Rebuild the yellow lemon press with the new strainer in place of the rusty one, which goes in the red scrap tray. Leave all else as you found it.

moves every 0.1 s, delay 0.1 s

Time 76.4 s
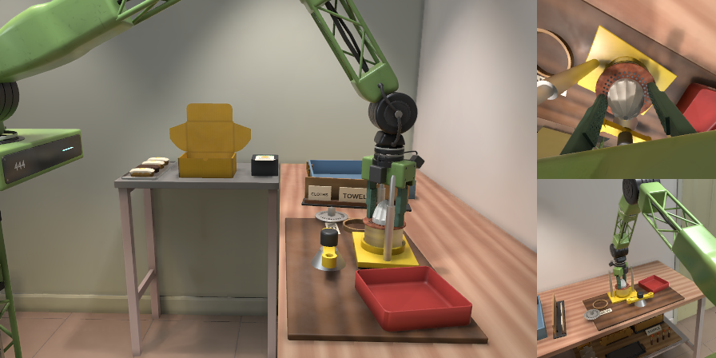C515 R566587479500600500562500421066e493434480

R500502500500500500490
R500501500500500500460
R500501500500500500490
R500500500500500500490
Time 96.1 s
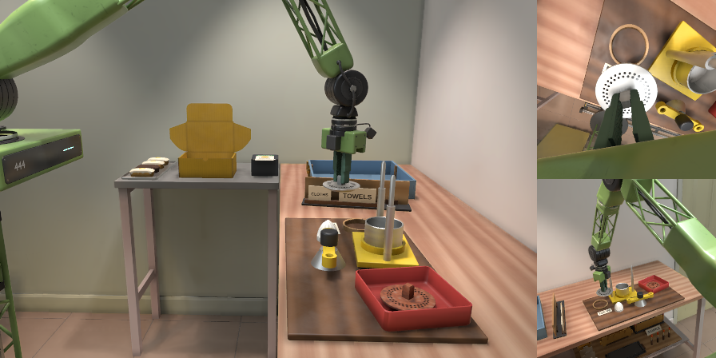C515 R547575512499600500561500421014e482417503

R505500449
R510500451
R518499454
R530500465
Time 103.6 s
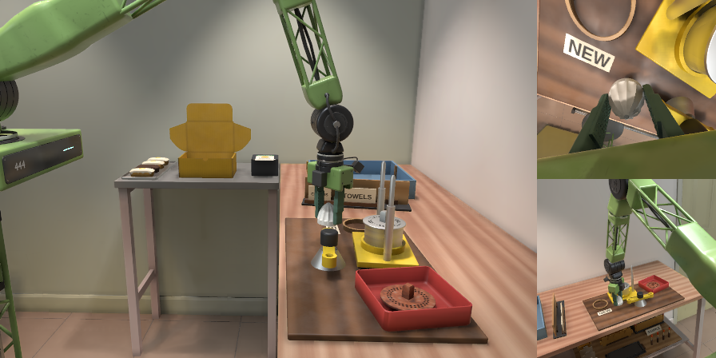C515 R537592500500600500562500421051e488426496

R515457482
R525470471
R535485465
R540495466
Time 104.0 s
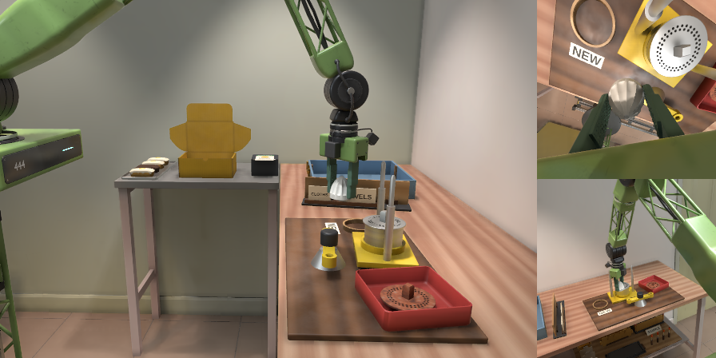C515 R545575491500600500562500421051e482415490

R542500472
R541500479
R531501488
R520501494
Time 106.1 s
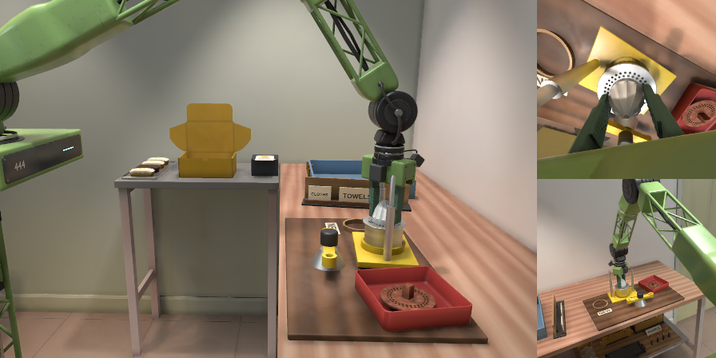C515 R566586479500600500562500421051e493433480

hold
hold
hold
R500501500500499500512
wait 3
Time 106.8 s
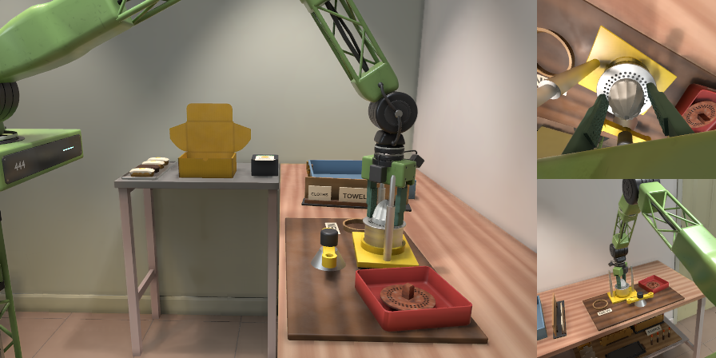C515 R566587479500600500562500422063e493433480

R500496500
R500491500
R500481500
R500470500
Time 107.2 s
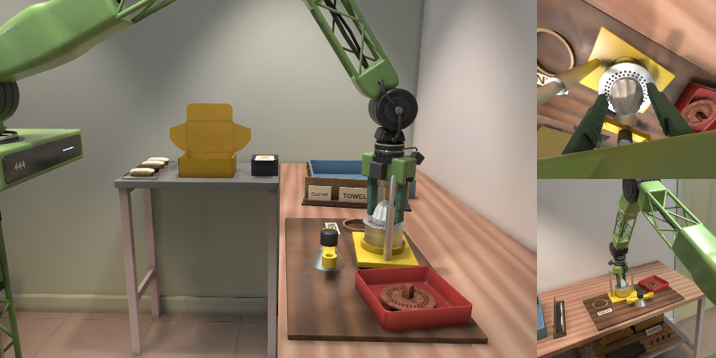C515 R566584479500600500562500422063e492432480

R496466500500503500500
R490473501500506500500
R483484502500510501500
R476493502500515501500
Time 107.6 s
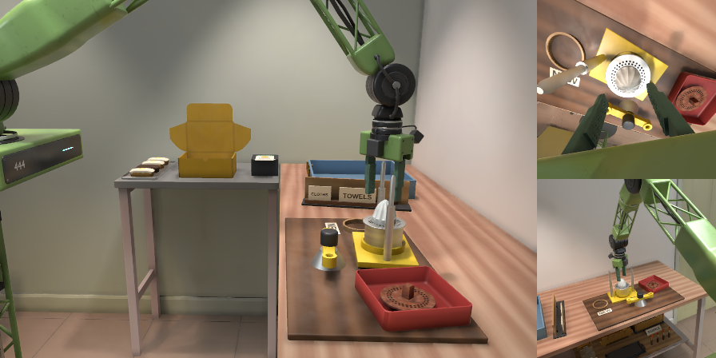C515 R563572479500600500558500418063e487423480

R472498500500518500500
R471501496500518500500
R472502491500518500494
R473502486501519500500
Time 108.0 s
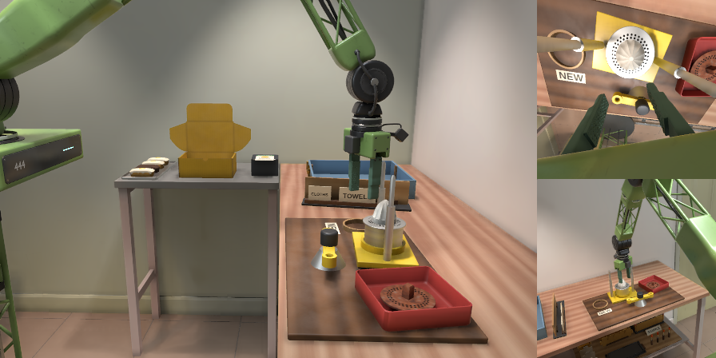C515 R550571478500600500531500405063e481415479

R473503483501519501500
R474504481500518501500
R476505482500518500500
R478506483500519500500
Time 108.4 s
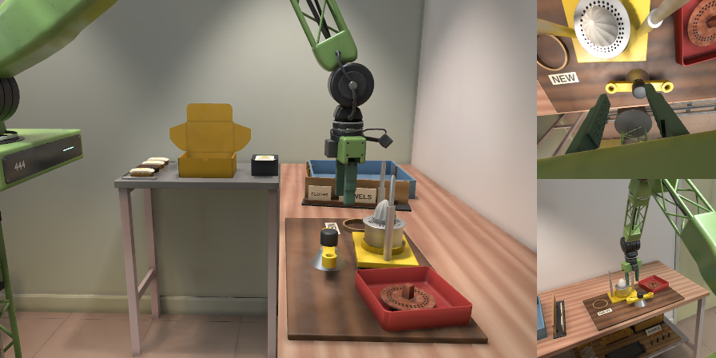C515 R540572471500600501508501400057e479412475

R482513486500515501500
R487521490500509501500
R493523494
R497519497
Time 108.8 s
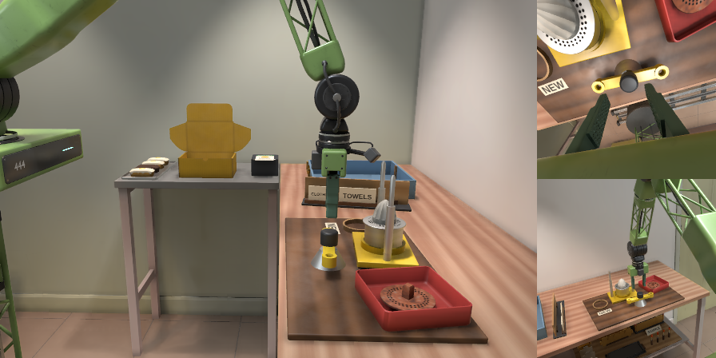C515 R533580465500600501488501401057e480414470

R499512500
R500506500
hold
hold
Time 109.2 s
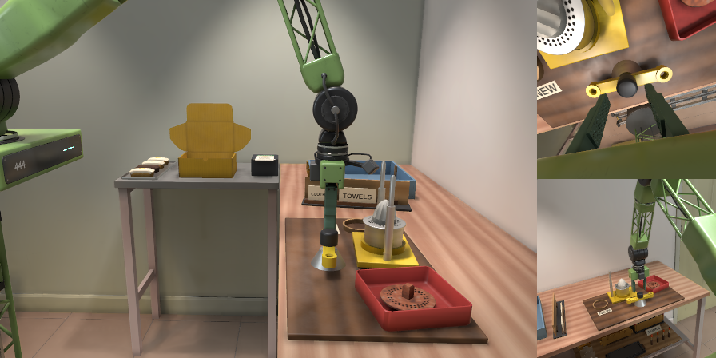C515 R533584465500600501489501401057e482416470

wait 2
R500506500
R500513500
R500521499499501499500
R500523499
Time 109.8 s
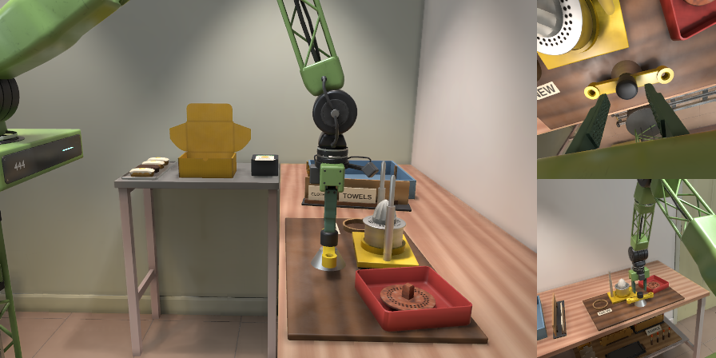C515 R533587465500600501488501401057e485420470

R500518500
R501510500
R500504500
hold
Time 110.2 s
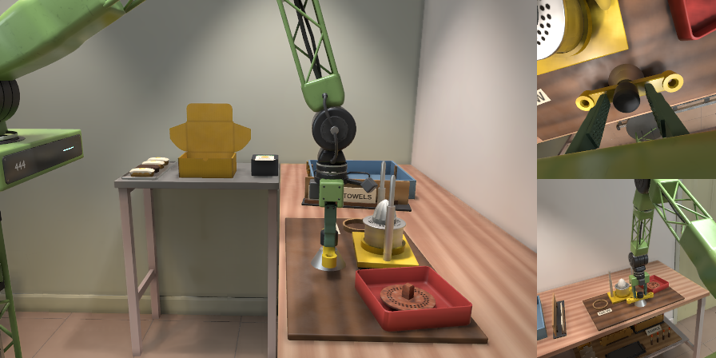C515 R533593465501600500488500401057e487424469

hold
R500499500500500500460
R500500500500500500460
R500500500500500500460
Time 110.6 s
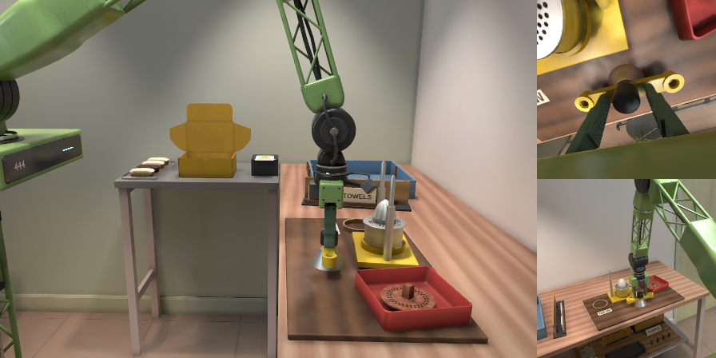C515 R533594465501600500488500401057e487424469

hold
R500500500500500500460
R500500500500500500460
R500500500500500500490
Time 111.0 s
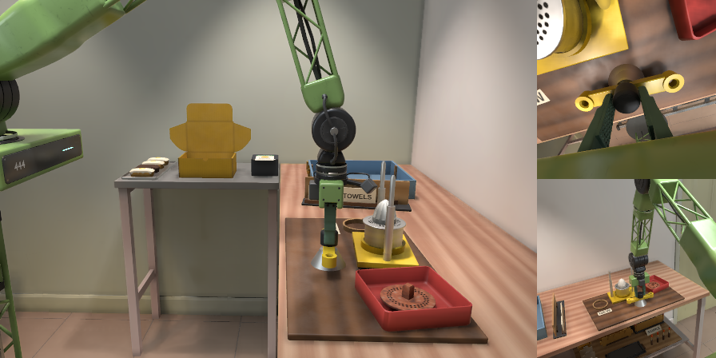C515 R533594465501600500488500401037e487424469

R500500500500500500490
R500499500500500500490
R500494500
R500486500
R500471500
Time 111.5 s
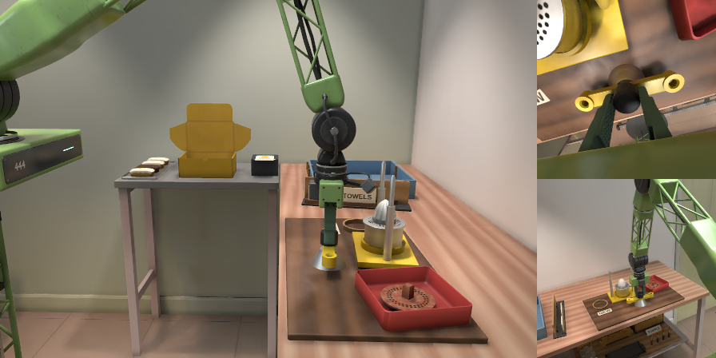C515 R533593465500600500488500401037e486422470

R500458500
R500448500
R502446501
R506446504
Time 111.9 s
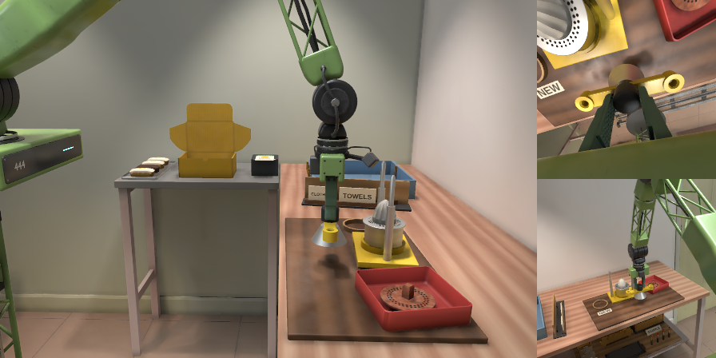C515 R533574465501600500488500401037e476408471

R511447507
R521453513
R530462518
R540473521
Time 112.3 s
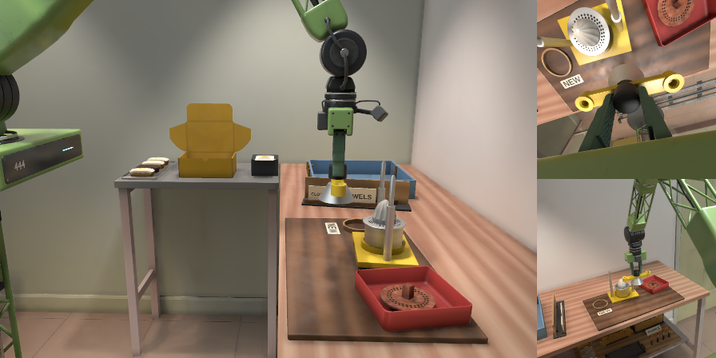C515 R538555468501600500488500401037e469399473

R545481521
R546489516
R543495512
R532499507
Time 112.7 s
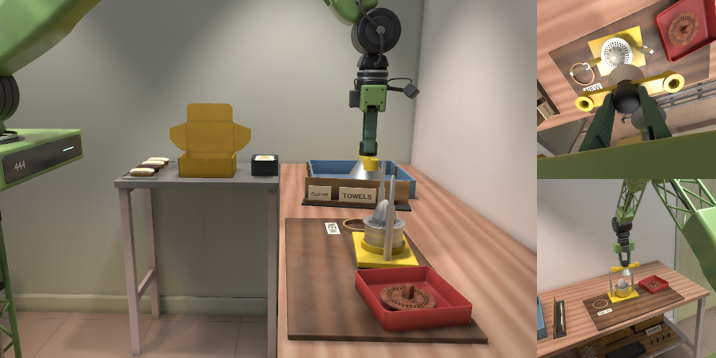C515 R556546476500600500488500401037e473403479

R520500504
R508499501
hold
hold
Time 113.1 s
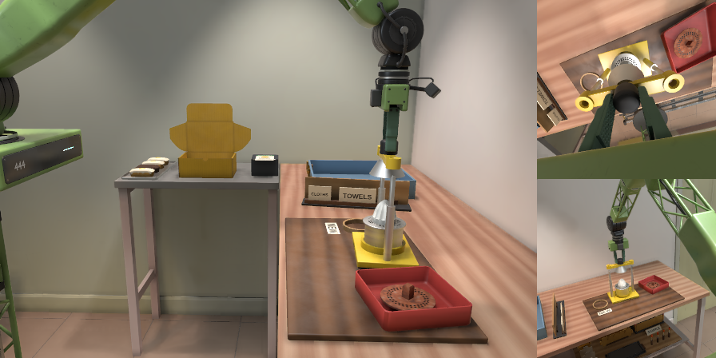C515 R566547479500600500488500401037e477409480

hold
hold
R500504500
R500508500500500501500
R500511500
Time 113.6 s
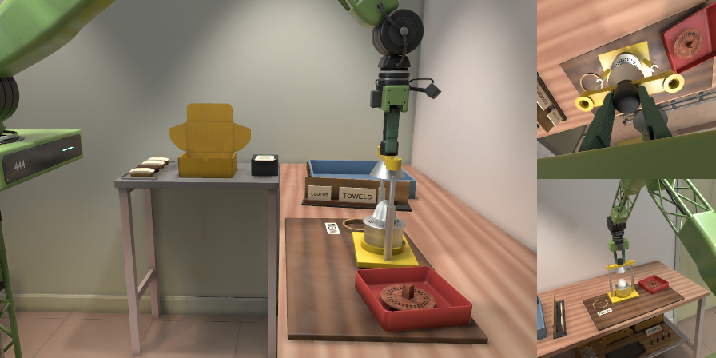C515 R566548479500600500488500401037e477409480

R500511500
R500513500
R500516500
R500520500
